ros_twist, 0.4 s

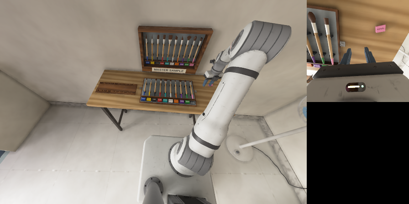R 583 -220 68, 0 2 -100, 20 -98 -2, 41. Base. Camera -6 155 655, 55 4 -83, 8 -100 0

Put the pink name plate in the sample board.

twist: {linear: {x: 0.128, y: -0.142, z: -0.050}, angular: {x: 0.00, y: 0.00, z: 0.20}}
gripper: {position: 0.041}
cmd_vel: {linear: {x: 0.000, y: 0.000}, angular: {z: 0.000}}
